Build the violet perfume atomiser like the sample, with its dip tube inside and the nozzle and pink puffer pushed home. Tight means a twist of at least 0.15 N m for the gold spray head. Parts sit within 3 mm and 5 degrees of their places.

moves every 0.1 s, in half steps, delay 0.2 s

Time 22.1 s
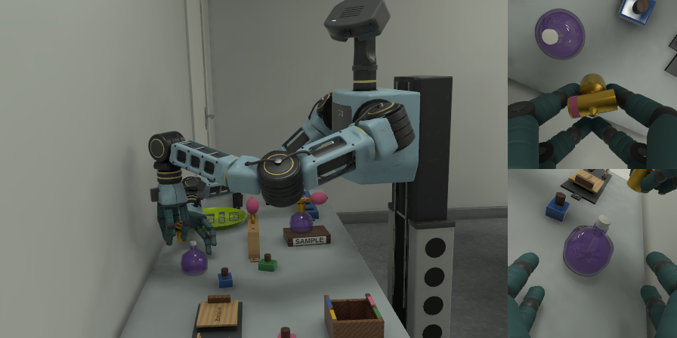C513 R451626571509541409409467475099t519442631i519558631m481558631r481442631e515593652 L446609538500600499546499411019t519518631i519483631m481494630r481505630e512567499

R505514497481510455500 L504516538
R507514485486506468500
R507512477492504480500
R507512477
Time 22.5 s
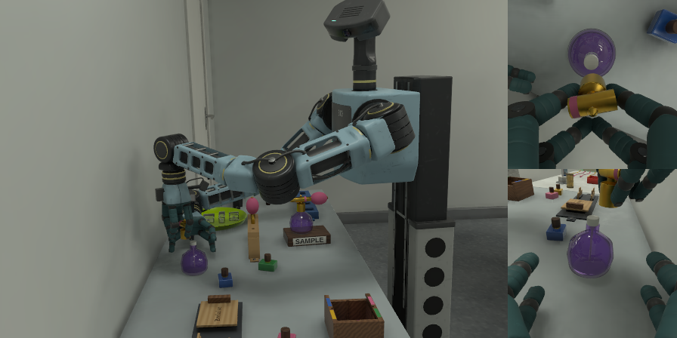C513 R452628572512524404401494486099t519442631i519558631m481558631r481442631e516595648 L446612549500600500546500411019t519518631i519483631m481494630r481505630e510568507

R506508483
hold
hold
hold
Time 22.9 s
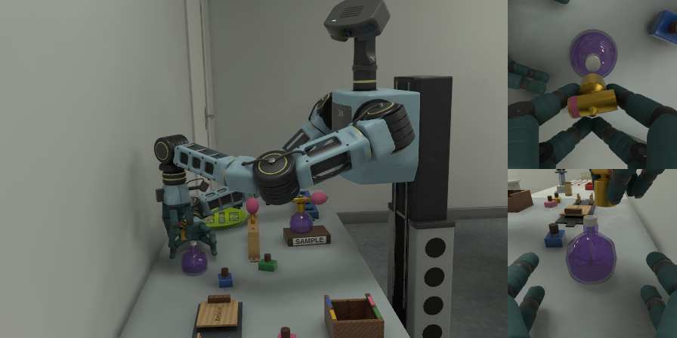C513 R452630569512521403401500487099t519442631i519558631m481558631r481442631e515595644 L446612549500600500546500411019t519518631i519483631m481494630r481505630e510568508

hold
hold
R502498498
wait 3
R505498495t500504500i500495500m500495500r500505500
R505500487
R507504475t500504500i500495500m500495500r500505500
R510506465t500504500i500495500m500495500r500505500
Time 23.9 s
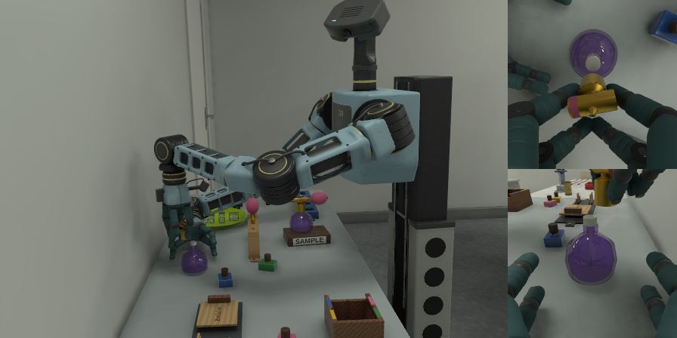C513 R452630568512521403401500487098t519443631i519557631m481557631r481443631e515595644 L446612549500600500546500411019t519518631i519483631m481494630r481505630e510568507

R512508454t500504500i500495500m500495500r500505500e491496474 L502500498
R513508450t500504500i500495500m500495500r500505500
R510508453t500504500i500495500m500495500r500505500
R508504461t500504500i500495500m500495500r500505500
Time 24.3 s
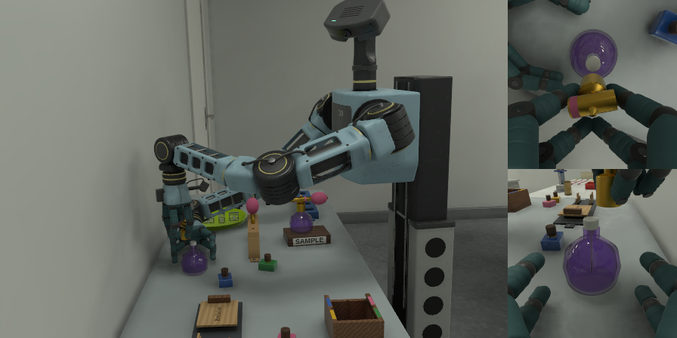C513 R453632563513521403401500487086t519449631i519551631m481551631r481449631e515595640 L446612549500600500546500411019t519518631i519483631m481494630r481505630e510568507

R507504475t500504500i500495500m500495500r500505500
R505500485t500504500i500495500m500495500r500505500
Rt500504500i500495500m500495500r500505500
Rt500504500i500495500m500495500r500505500
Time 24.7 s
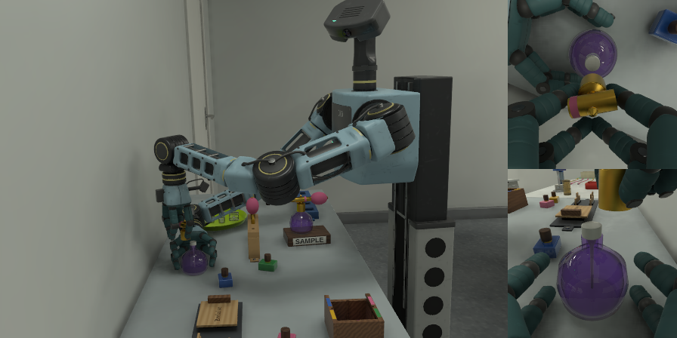C513 R454633555513521403401500487076t519454631i519546631m481545631r481455631e514594636 L446612549500600500546500411019t519518631i519483631m481494630r481505630e510568507

Rt500504500i500495500m500495500r500505500
R504498501t500504500i500495500m500495500r500501500
R504500501t500504500i500495500m500499500
Rt500505500i500495500m500501500
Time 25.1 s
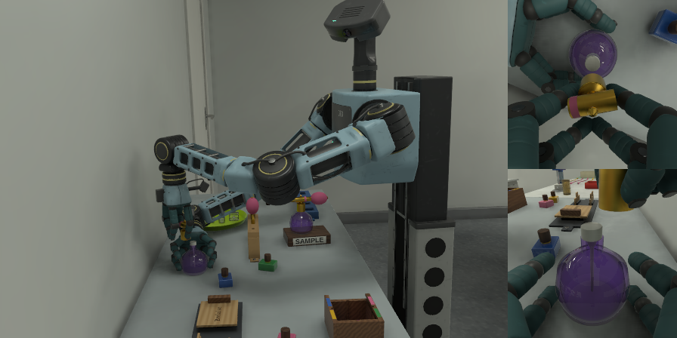C513 R454633555512521403401500487066t519458631i519540631m481541631r481459631e514594636 L446612549500600500546500411019t519518631i519483631m481494630r481505630e510568507

Rt500505500i500499500m500501500
Rt500505500r500501500
Rt500504499i500492499m500492500r500508500
R502500500t500511498i500479497m500480498r500520498
Rt500518496i500468492m500468494r500530494
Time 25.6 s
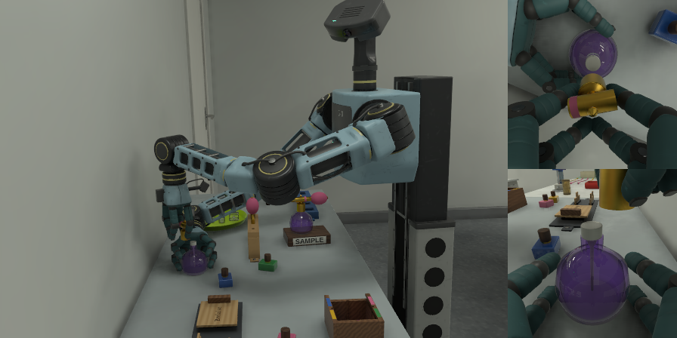C513 R455633555512521403401500487058t519464631i519538631m481541631r481458631e514594636 L446612549500600500546500411019t519518631i519483631m481494630r481505630e510568507

Rt500520496i500467491m500468493r500532493
hold
Ri500469491
L507498504
L513500505
L521502509
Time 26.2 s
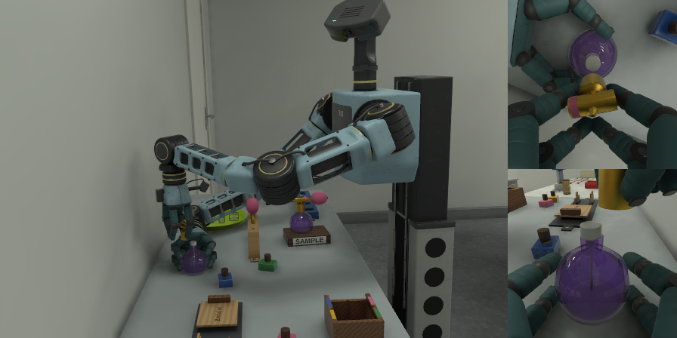C513 R454633555512521403401500487054t519465631i519535631m481538631r481460631e514594635 L446612549500600500546500411019t519518631i519483631m481494630r481505630e510568507

L525504509
L521506509500500498500
L515506507
L509506504
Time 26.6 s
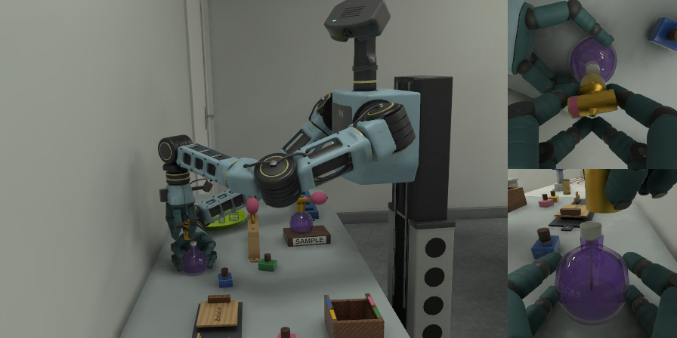C513 R454633555512521403401500487054t519465631i519535631m481538631r481460631e514594635 L449613550500600500546500411019t519518631i519483631m481494630r481505630e511570506

L505508503
L502510500
L502514500
L502518500
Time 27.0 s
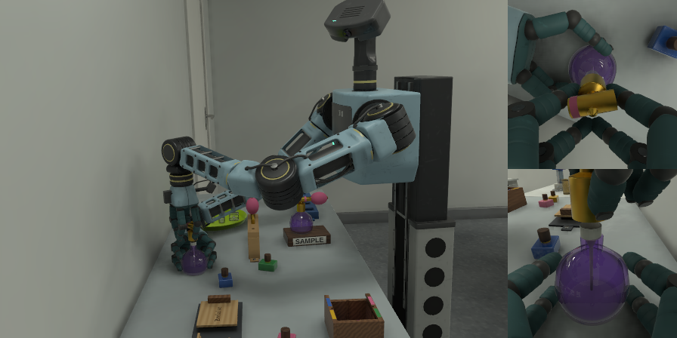C513 R454633555512521403401500487054t519465631i519535631m481538631r481460631e514594635 L451614551501600500546500411019t519518631i519483631m481494630r481505630e511571506

L502520500
L502518500
L502512500500504500500
L501506504500530500500
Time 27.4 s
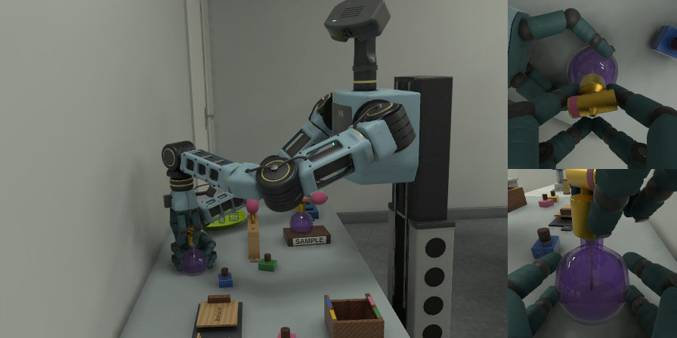C513 R454633555512521403401500487054t519465631i519535631m481538631r481460631e514594635 L451617551501600500546500411019t519518631i519483631m481494630r481505630e511572506

L500502510500564500500
L501502516500600500500
L502502521500624500500
L506502522500638500500
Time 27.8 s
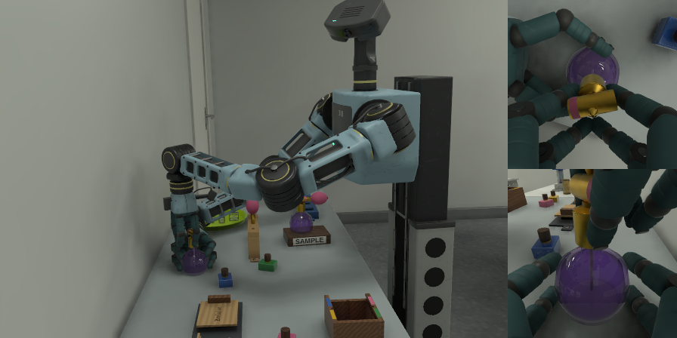C513 R454633555512521403401500487054t519465631i519535631m481538631r481460631e514594635 L450619552501600500532500405019t519518631i519483631m481494630r481505630e511572507

L510502521500644500500
L514502519500646500500
L519502516500646500500
L522502513500646500500
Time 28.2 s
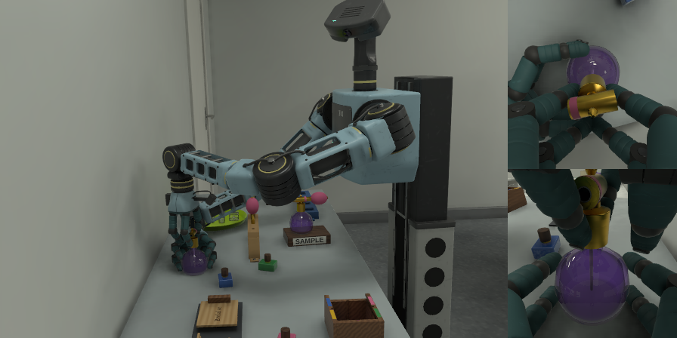C513 R455633555512521403401500487054t519465631i519535631m481538631r481460631e514594635 L451619556501600499457500410019t519518631i519483631m481494630r481505630e510569508

L523502507500646500500
L524502501500646500500e504498480
L525502497500646500500e507502477
L524502493500646500500e505498477
